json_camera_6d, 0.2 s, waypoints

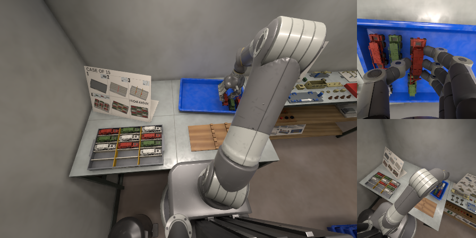R 316 -150 884, -3 53 84, -100 -7 0, 21, tips 0 -23 175, 30 22 178, 0 21 178, -30 21 178. Base. Head -5 57. Camera 771, 0 -54 -84
{"arm": {"position": [0.316, -0.150, 0.884], "rotation": [-0.060, 0.843, -0.535, -0.998, -0.069, 0.005], "gripper": 0.021, "thumb": [0.000, -0.023, 0.175], "index": [0.030, 0.022, 0.178], "middle": [0.000, 0.021, 0.178], "ring": [-0.030, 0.021, 0.178]}, "base": [0.000, 0.000, 0.000], "head": [-0.081, 1.001]}

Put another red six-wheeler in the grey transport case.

{"arm": {"position": [0.277, -0.141, 0.862], "rotation": [-0.086, 0.841, -0.534, -0.996, -0.091, 0.019], "gripper": 0.006, "thumb": [0.000, -0.005, 0.168], "index": [0.030, 0.011, 0.174], "middle": [0.000, 0.010, 0.174], "ring": [-0.030, 0.009, 0.174]}, "base": [0.000, 0.000, 0.000], "head": [-0.080, 1.001]}
